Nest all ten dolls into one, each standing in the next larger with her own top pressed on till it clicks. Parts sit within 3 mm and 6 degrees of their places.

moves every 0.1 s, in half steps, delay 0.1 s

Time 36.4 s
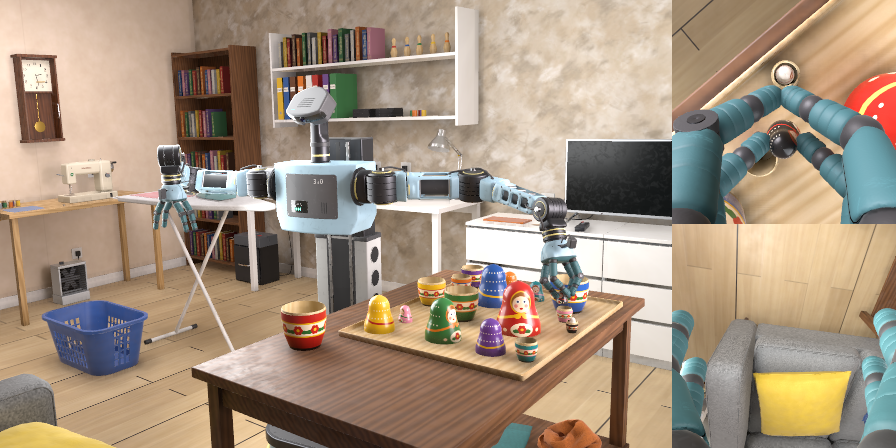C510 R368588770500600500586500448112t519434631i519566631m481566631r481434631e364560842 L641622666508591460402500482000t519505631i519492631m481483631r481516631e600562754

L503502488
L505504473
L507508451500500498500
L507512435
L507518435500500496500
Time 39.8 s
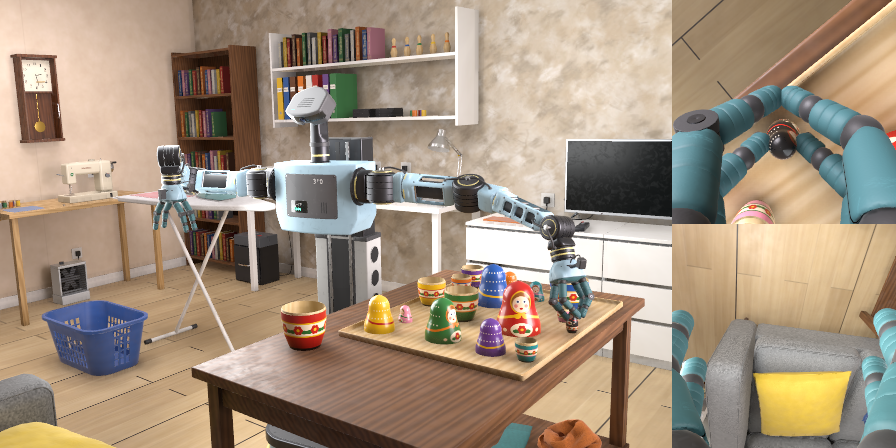C510 R368588770500600500586500448112t519434631i519566631m481566631r481434631e364560842 L643632652510591461402502482000t519505631i519492631m481483631r481516631e593565734

L500498502i500504499
L500492502m500505499
L500482502
L498468504
L496450517500504500500t500498499
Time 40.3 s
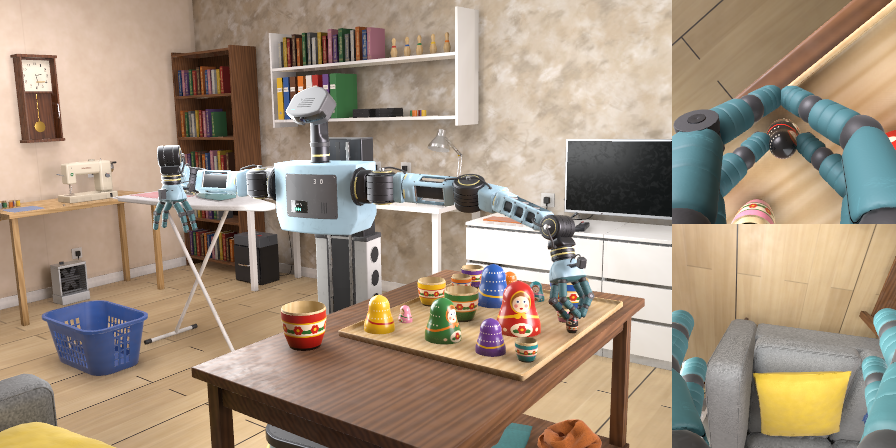C510 R368588770500600500586500448112t519434631i519566631m481566631r481434631e364560842 L643632652510591461402502482000t519504631i519492631m481483631r481516631e593565734

L490432535500508500500i500504498
L486416556500514500500
L482406574498518498500e533482607
L479406585498520498500
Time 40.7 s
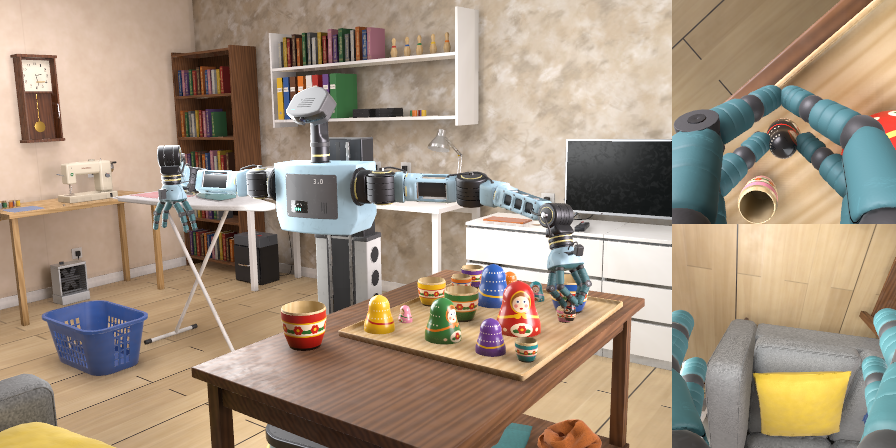C510 R368588770500600500586500448112t519434631i519566631m481566631r481434631e364560842 L642623656508592461401502485000t519505631i519492631m481483631r481516631e597563742

R498500502 L477412589498522498500
L480426579500520500500
L483442564500516502500
L487460544500512502500
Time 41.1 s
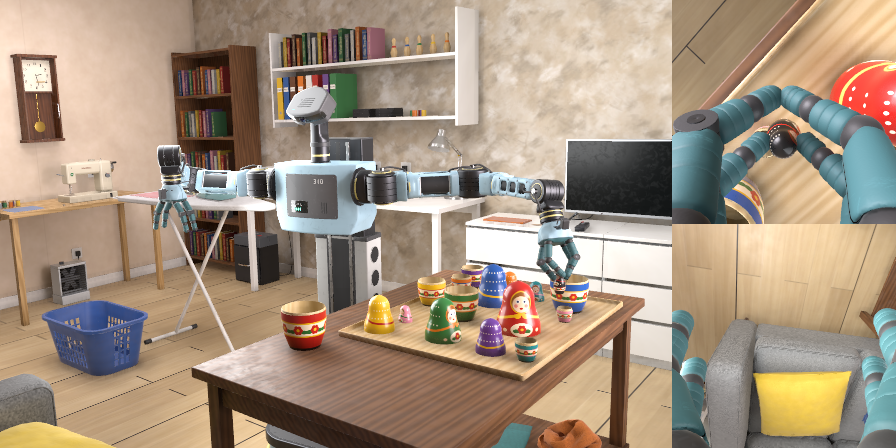C510 R368588770500600500586500448112t519434631i519566631m481566631r481434631e364560842 L639609669506591459400504495000t519505631i519492631m481483631r481516631e600560759

hold
hold
hold
hold
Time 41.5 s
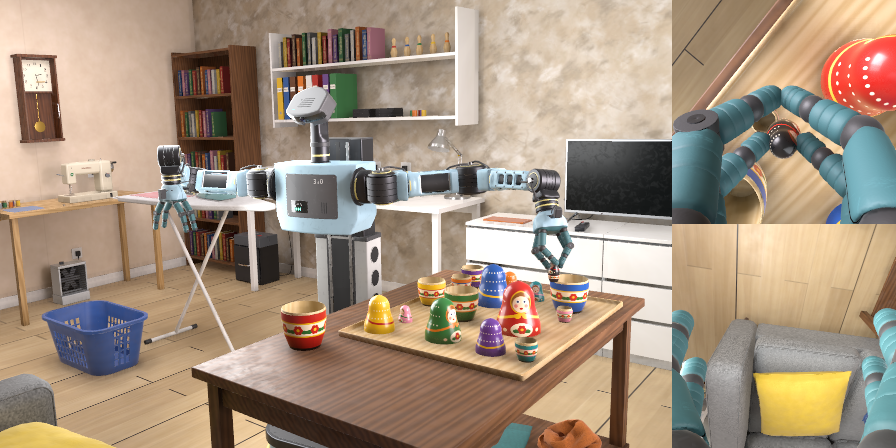C510 R368588770500600500586500448112t519434631i519566631m481566631r481434631e364560842 L637604674503591459400504500000t519505631i519492631m481483631r481516631e601558765

B501500501
B508497511
B519492528
B530488544
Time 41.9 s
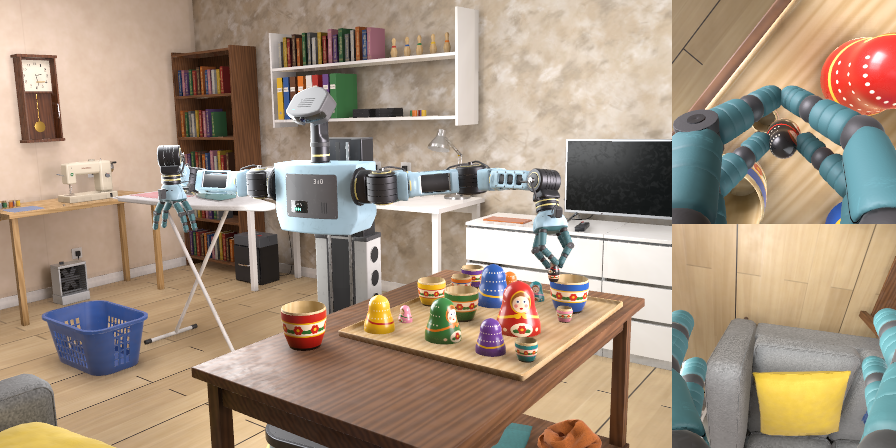C510 R368588769500600500586500449112t519434631i519566631m481566631r481434631e363560840 L638604675503591459400503500000t519505631i519492631m481483631r481516631e600558765

B533486550
B529488543
B517493526
hold
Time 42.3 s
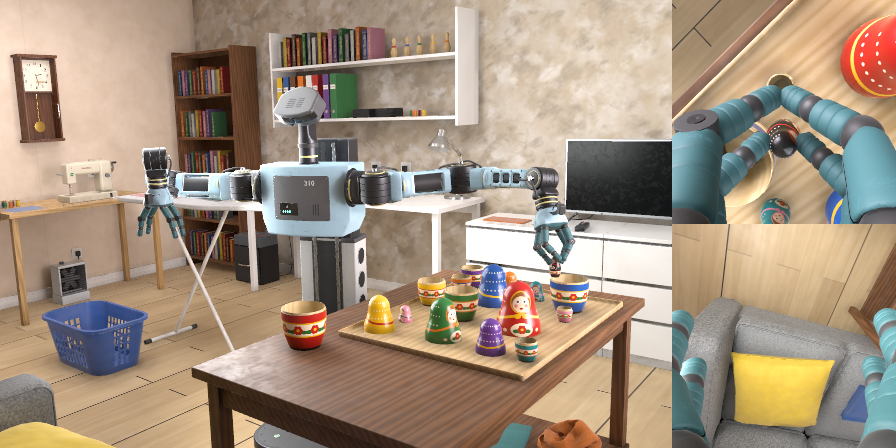C510 R362589744500600501592500461112t519434631i519566631m481566631r481434631e350560815 L642604686509591460401504487000t519505631i519492631m481483631r481516631e594558771

hold
hold
hold
hold
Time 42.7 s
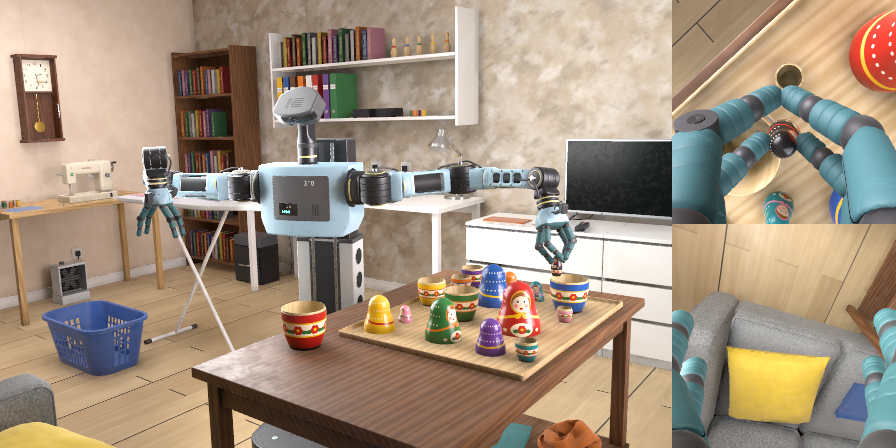C510 R364588743500600500592500462112t519434631i519566631m481566631r481434631e348560812 L645604689509591459401503485000t519505631i519492631m481483631r481516631e594558772

hold
L500498504
hold
hold
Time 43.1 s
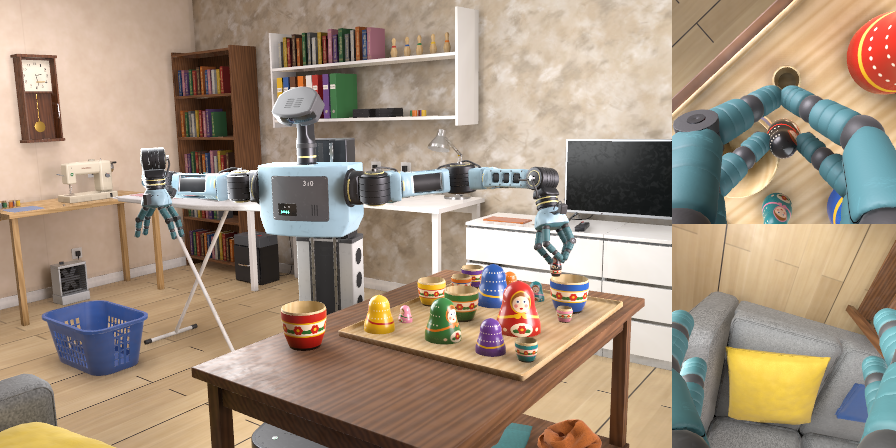C510 R363588742500600500592500462112t519434631i519566631m481566631r481434631e348560812 L644604688509591460401503485000t519505631i519492631m481483631r481516631e594558772

hold
L498500498
L501510488
L503524474
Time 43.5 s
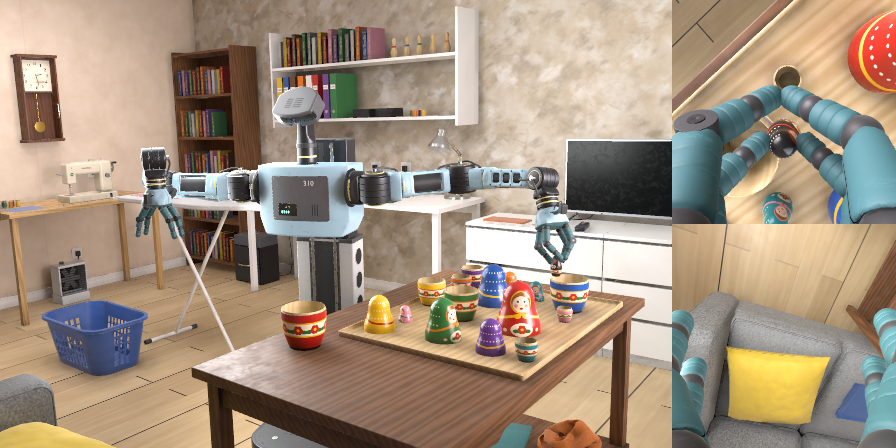C510 R363588742500600500592500462112t519434631i519566631m481566631r481434631e348560812 L644604688509591460401503485000t519505631i519492631m481483631r481516631e594558772

L505544451
L505562433
L507576431
L506582441
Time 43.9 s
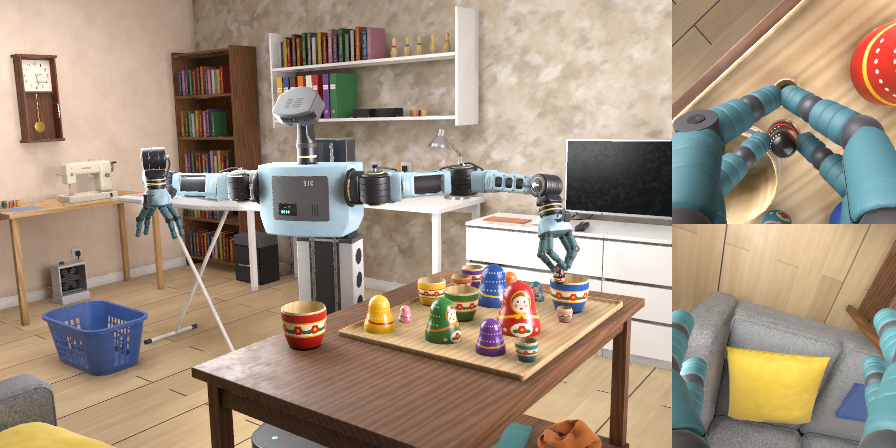C510 R363588742500600500592500462112t519434631i519566631m481566631r481434631e348560812 L645610682509591460401503485000t519505631i519492631m481483631r481516631e595560766

L504580463
L502574484
L500558496
L500546502
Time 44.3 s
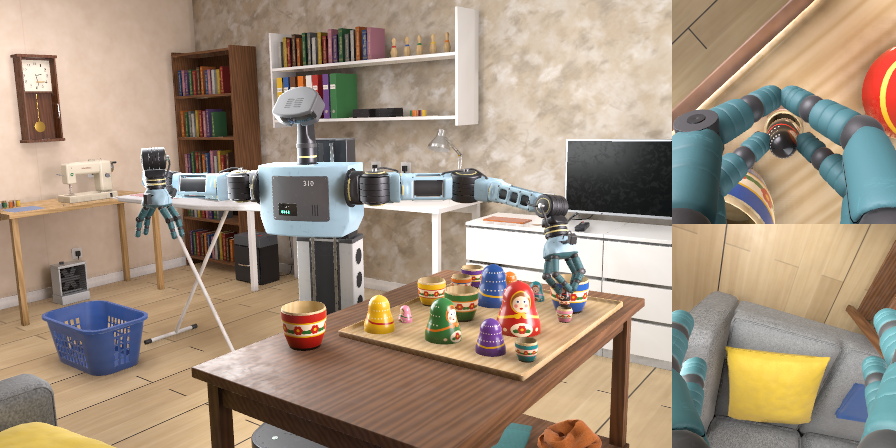C510 R363588742500600500592500462112t519434631i519566631m481566631r481434631e348560812 L645623674508591460401503486000t519505631i519492631m481483631r481516631e595563757

L498530502
L498520500m500504498
L498512502t500503500i500499499m500502499r500499499
Lt500513501i500490500m500496500r500504500
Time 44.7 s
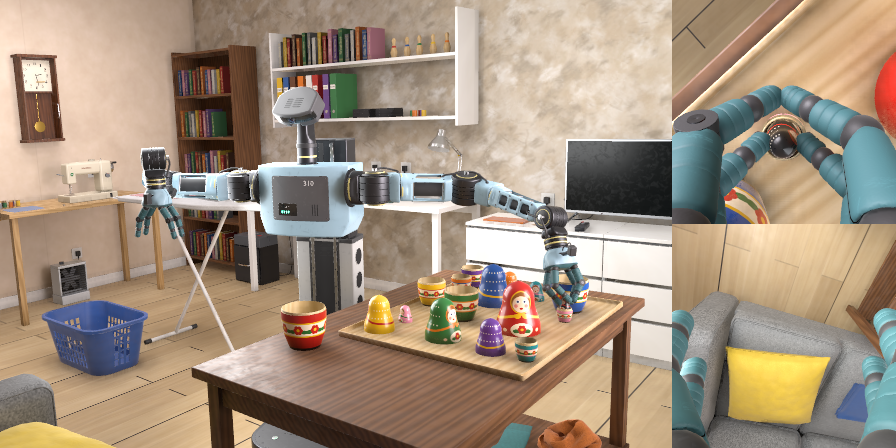C510 R363588742500600500592500462112t519434631i519566631m481566631r481434631e348560812 L645629674509591460401503485000t519505631i519492631m481483631r481516631e595564755

Lt500519500i500485500m500493500r500508500
L500498502i500485501m500492500r500508500
Li500490500m500495500
Lr500503500
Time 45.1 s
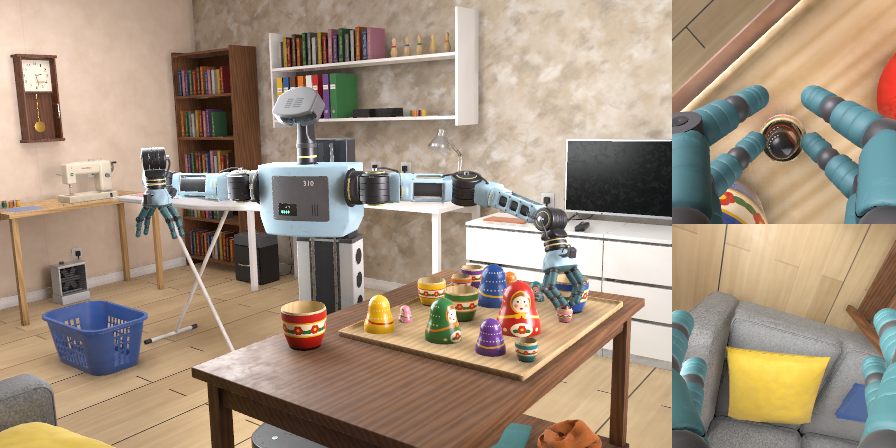C510 R363588742500600500592500462112t519434631i519566631m481566631r481434631e348560812 L645630674509591460401503485025t519521631i519480631m481478631r481522631e595564755

Lr500501500
hold
hold
L498482502
L494464505500498500500e501494514
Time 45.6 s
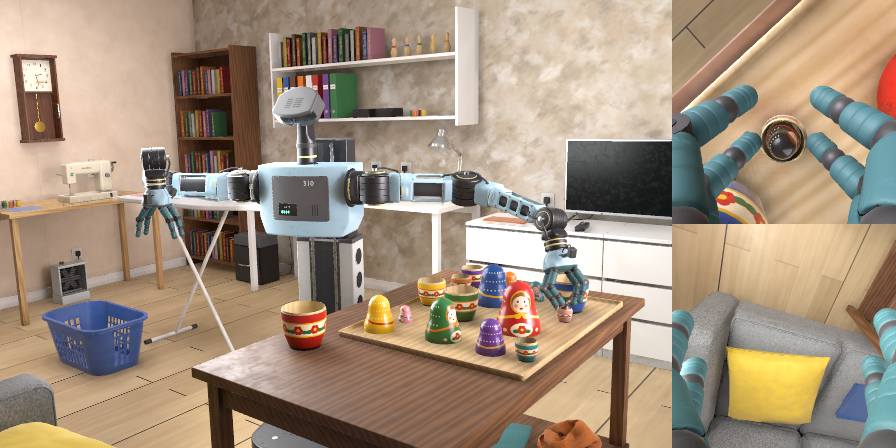C510 R363588742500600500592500462112t519434631i519566631m481566631r481434631e348560812 L645630674509591460401503485033t519524631i519475631m481476631r481525631e595564755

L486438505500494500500e503488526
L471418507500490500500t500506500i500495500m500495500r500505500e500480536
L443408510500480500500e500470556
L413406513500468500500m500495500e497462569
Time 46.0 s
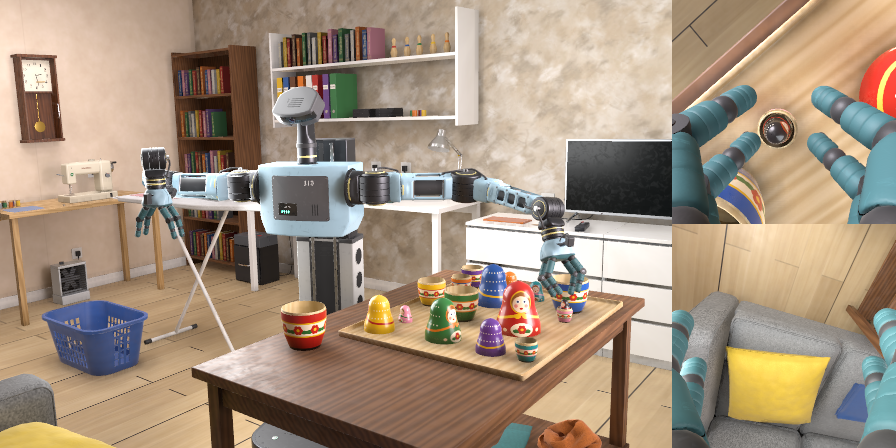C510 R363588742500600500592500462112t519434631i519566631m481566631r481434631e348560812 L643621674510591460402503482037t519527631i519474631m481474631r481526631e595562759

L387422518500458502500
L371440520500452502500
L365464520498450502500
L361482521498448502500e492470535
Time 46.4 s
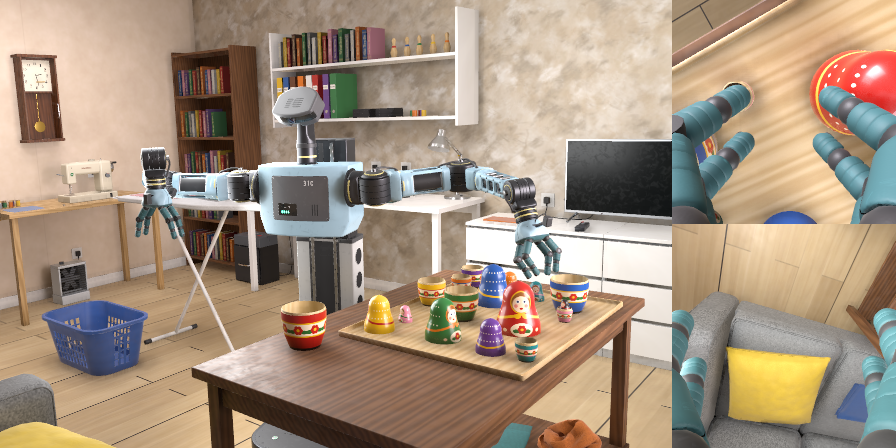C510 R363588742500600500592500462112t519434631i519566631m481566631r481434631e348560812 L626609677519591463408503461043t519530631i519471631m481471631r481529631e594556769

L361496521498448502500e494476519
L359506521498448504500e498486498
L361514521500448504500e502490482
L361518521500448504500e504496463
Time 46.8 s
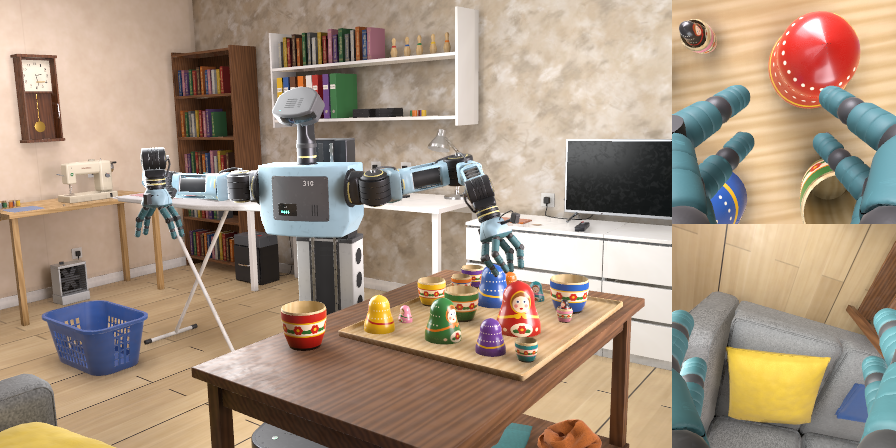C510 R363588742500600500592500462112t519434631i519566631m481566631r481434631e348560812 L605608680528591469423502437044t519530631i519470631m481470631r481529631e593552773

L361520521500448502500e506502445
L361524521500448502500e507508429
L361524521498448502500e505516415
L361524521498448502500
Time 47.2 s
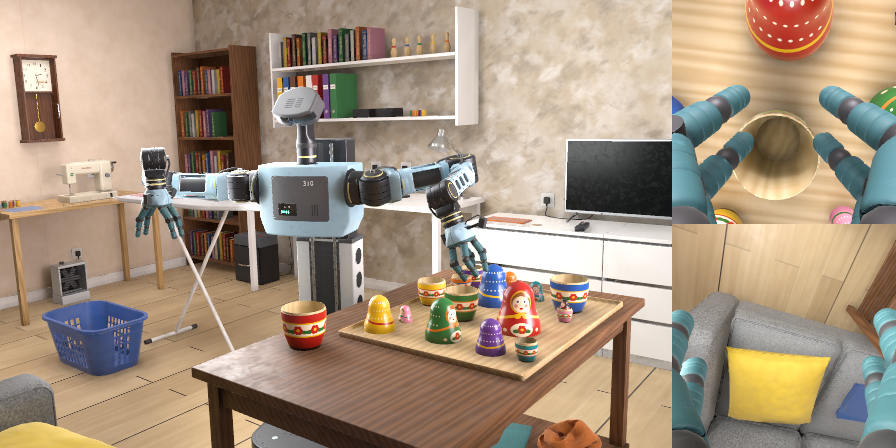C510 R363588742500600500592500462112t519434631i519566631m481566631r481434631e348560812 L583611683535591477444501417044t519530631i519470631m481470631r481529631e594551767

L361524521498448502500
L363522520500448502500
L365522520500448502500
L372522522500450502500
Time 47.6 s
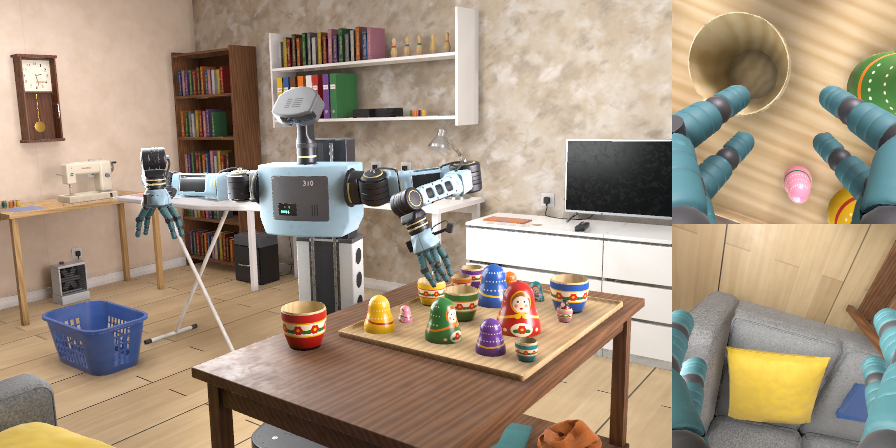C510 R363588742500600500592500462112t519434631i519566631m481566631r481434631e348560812 L562615686540591487469500405044t519530631i519470631m481470631r481529631e594555750

L391518518500458502500
L415514515500468500500
L447510510
L473504507500490500500
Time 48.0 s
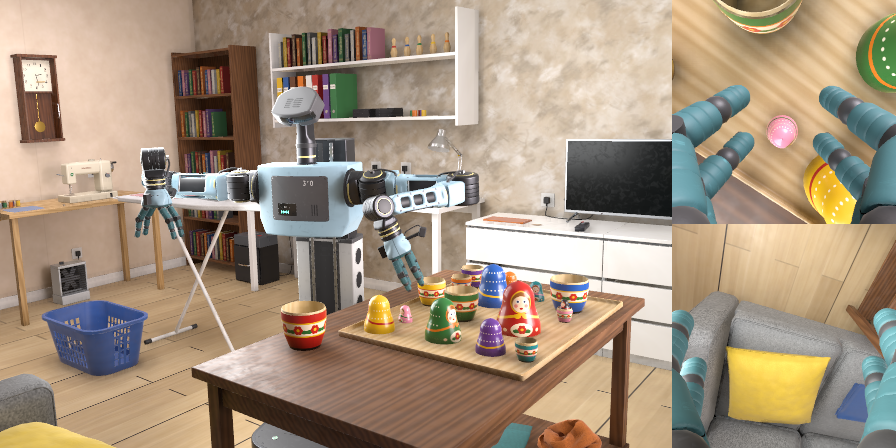C510 R363588742500600500592500462112t519434631i519566631m481566631r481434631e348560812 L545618688541591495491499400044t519530631i519470631m481470631r481529631e588561732

hold
L498500502
hold
hold
hold
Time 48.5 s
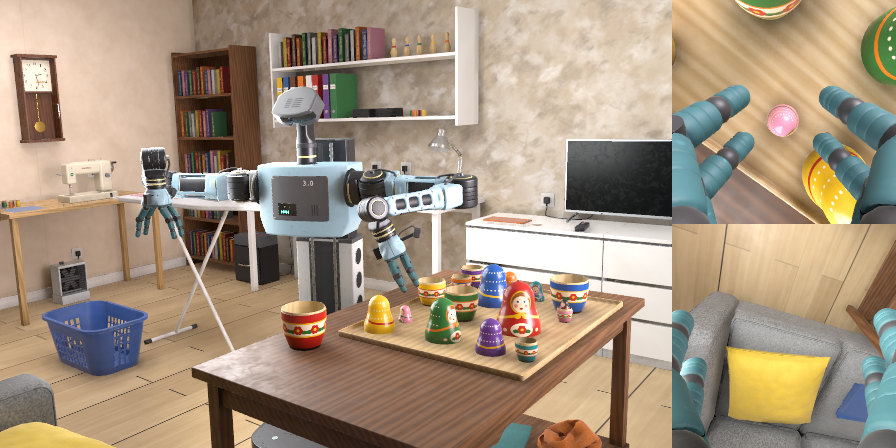C510 R363588742500600500592500462112t519434631i519566631m481566631r481434631e348560812 L543618689541591497494499400044t519530631i519470631m481470631r481529631e586563729

hold
L502500502
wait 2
L502514502
L504530502
L504552502
L506566501500500502500
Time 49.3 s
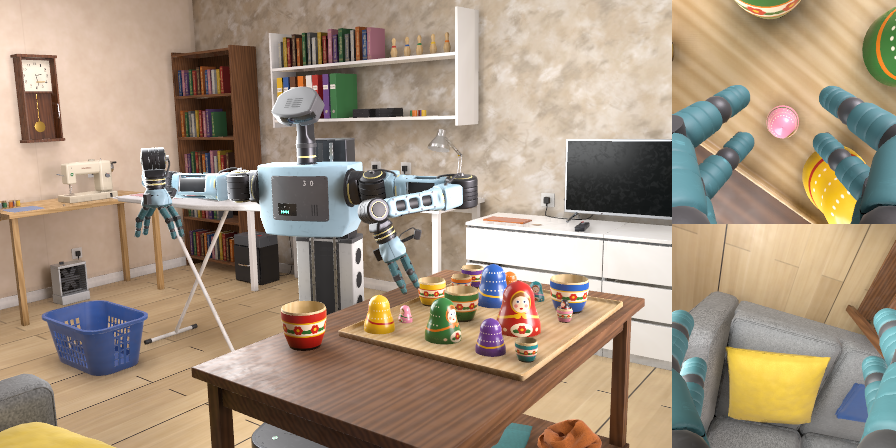C510 R363588742500600500592500462112t519434631i519566631m481566631r481434631e348560812 L544620689542591497494499400044t519530631i519470631m481470631r481529631e587563729

L504572504
L502568504
L502554504
L500538502
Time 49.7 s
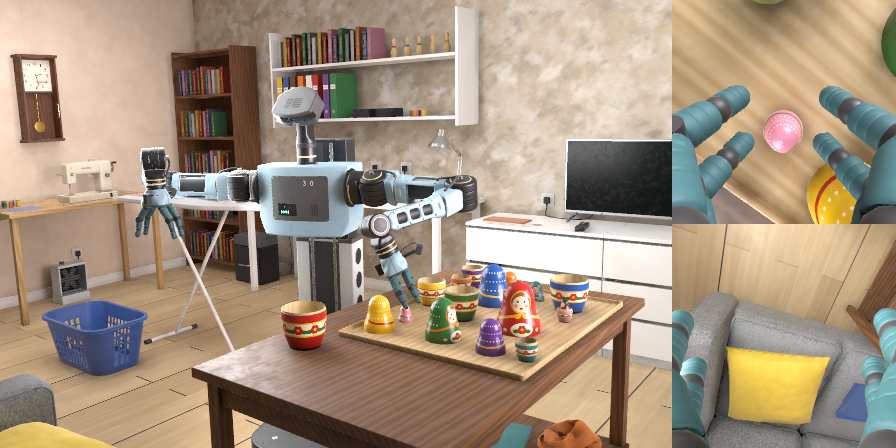C510 R363588742500600500592500462112t519434631i519566631m481566631r481434631e348560812 L544631689541591497494500400044t519530631i519470631m481470631r481529631e586565728

L500522502
hold
hold
L500500502500500500500t500495500i500505500m500505500r500495500
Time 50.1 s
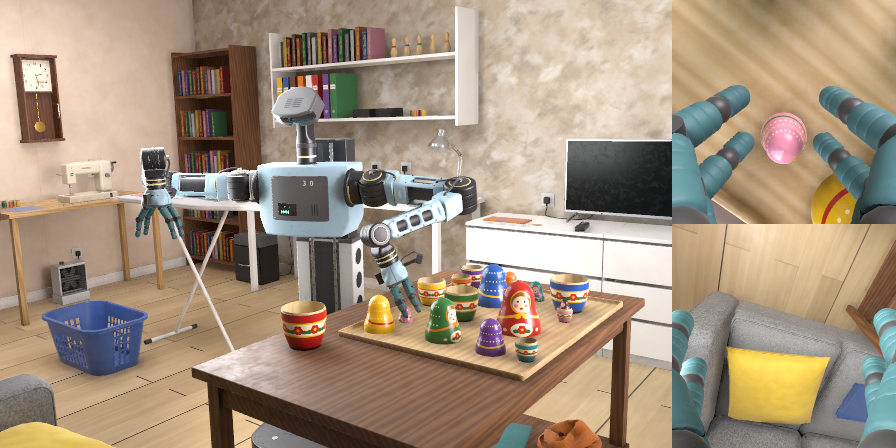C510 R363588742500600500592500462112t519434631i519566631m481566631r481434631e348560812 L544636689541591497494500400044t519530631i519470631m481470631r481529631e586566727

hold
Lm500505500r500495500
Lt500495500i500505500m500506500r500495500
Lt500495500i500505500m500506500r500495500
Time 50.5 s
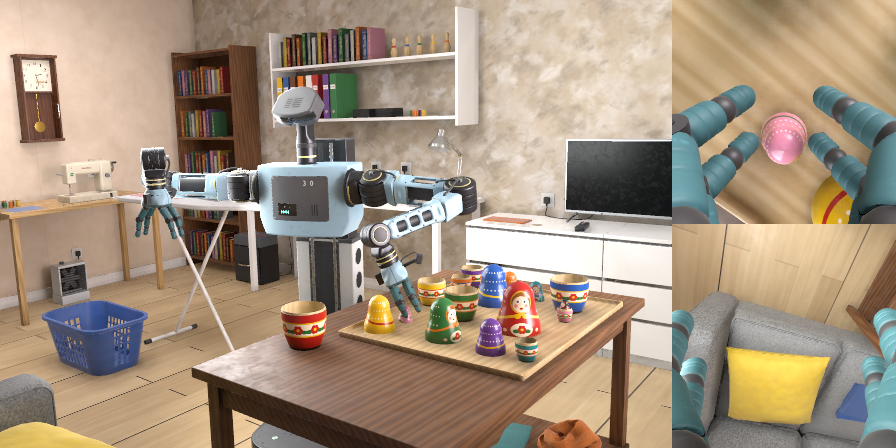C510 R363588742500600500592500462112t519434631i519566631m481566631r481434631e348560812 L544636689541591497494500400035t519526631i519474631m481474631r481525631e586566727

Lt500495500i500505500m500506500r500495500
Lt500495500i500505500m500506500r500495500
Lt500495500i500505500m500501500r500499500
Lt500495500i500505500
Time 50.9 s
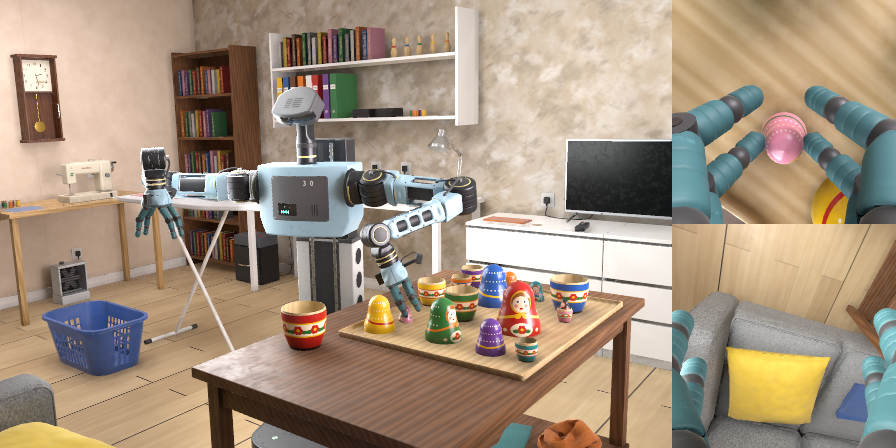C510 R363588742500600500592500462112t519434631i519566631m481566631r481434631e348560812 L544636689541591497494500400024t519520631i519480631m481479632r481521631e586566727

Lt500495500i500505500
Lt500495500i500505500
Lt500495500i500505500
Lt500495500i500505500
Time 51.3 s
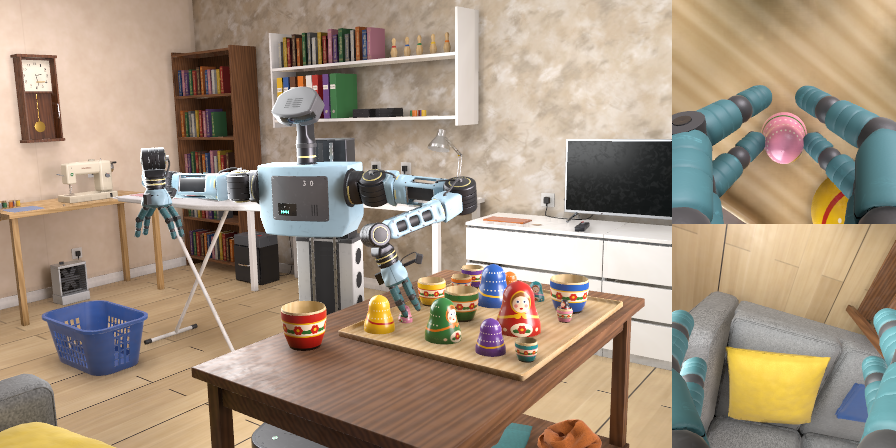C510 R363588742500600500592500462112t519434631i519566631m481566631r481434631e348560812 L544636689541591497494500400013t519514631i519485631m481479632r481522631e586566727

Lt500495500i500505500
Lt500495500i500505500
Lt500495500i500505500
Lt500496500i500505500
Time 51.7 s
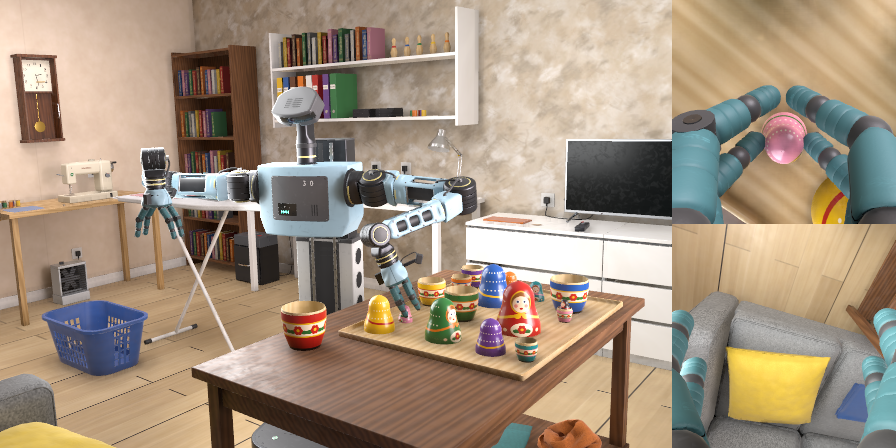C510 R363588742500600500592500462112t519434631i519566631m481566631r481434631e348560812 L544636689541591497494500400001t519508631i519491631m481479632r481522631e586566727

Lt500499499i500502499m500505499r500496499
Lt500498498i500504498m500507498r500493498
Lt500497498i500505497m500509498r500492498
Li500505498m500508498
